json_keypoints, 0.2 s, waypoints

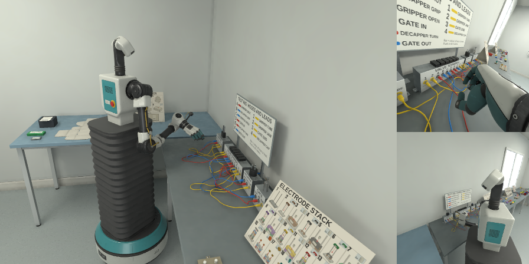R 290 -438 157, 31 -45 -84, -31 -88 36, 12, tips 17 28 106, 18 66 108, 7 44 74, -10 40 66, -22 39 59. Base. Camera -987 -1387 846, 74 56 -37, 62 -78 4
{"arm": {"points": [252.8, -384.4, 257.2, 294.6, -424.3, 150.9, 284.8, -452.2, 162.2], "thumb": [17.4, 28.1, 106.3], "index": [17.5, 65.9, 108.1], "middle": [6.6, 43.7, 74.2], "ring": [-9.8, 39.9, 66.0], "little": [-21.6, 39.0, 59.3]}, "base": [0.0, 0.0, 0.000]}

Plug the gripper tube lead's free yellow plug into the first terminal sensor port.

{"done": true}
